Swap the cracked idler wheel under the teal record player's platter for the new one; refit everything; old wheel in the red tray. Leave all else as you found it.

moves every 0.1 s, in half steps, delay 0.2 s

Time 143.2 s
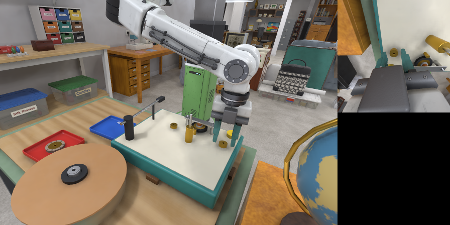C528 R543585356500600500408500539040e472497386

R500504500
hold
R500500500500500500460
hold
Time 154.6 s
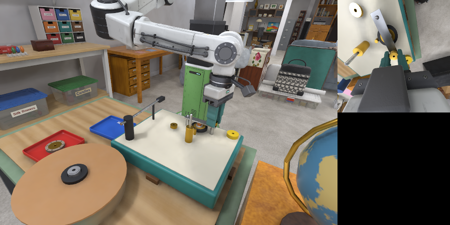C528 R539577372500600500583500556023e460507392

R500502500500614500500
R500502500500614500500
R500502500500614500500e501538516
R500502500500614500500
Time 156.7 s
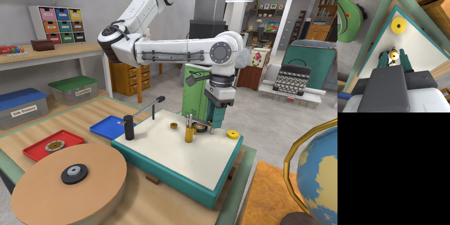C528 R539577372500600500542500409033e460520398

R500498500500386500500
R500500500500388500500
R501500502500388500500e499474490
R501500502500386500500
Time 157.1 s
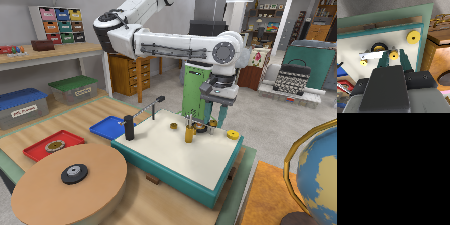C528 R539577372500600500598500478033e460512394

R500498500500386500500
R500500500500386500500
R500498500500386500500
R500498500500388500500e502480493
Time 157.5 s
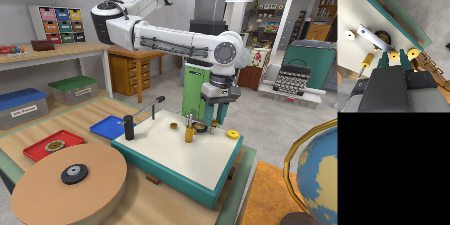C528 R539577372500600500588500548033e460506392

R500500500500388500500
R500500500502386499500
R500498500500386500500
R500498500500388500500
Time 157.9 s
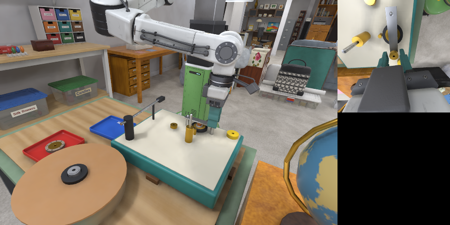C528 R539577372500600500515500599033e460501390

R501500502500388500500
R500500500500386500500
R500500500500386500500e501484496
R500498500500386500500
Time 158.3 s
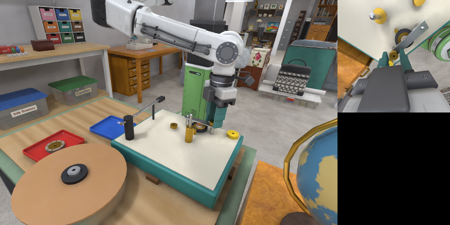C528 R539577372500600500446500584033e461496389

R500500500500386500500
R500500500500388500500
R500500500500388500500
R500498500500386500500
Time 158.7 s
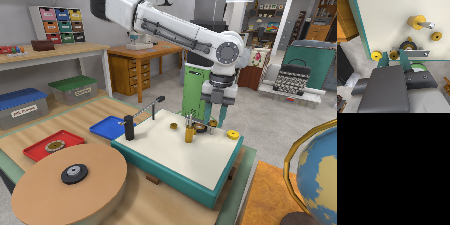C528 R539577372500600500402500518033e462492388

R501498502501386502500e501490497
R500498500500394500467
R500502500500432500500
R500502500500482500500
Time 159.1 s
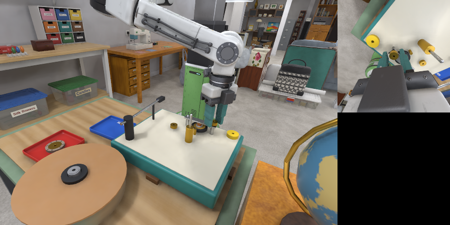C528 R539577372500600500419500441033e463490387

R501502502500542500500
R500500500500586500500
R500500500500608500500
R500500500500614500500
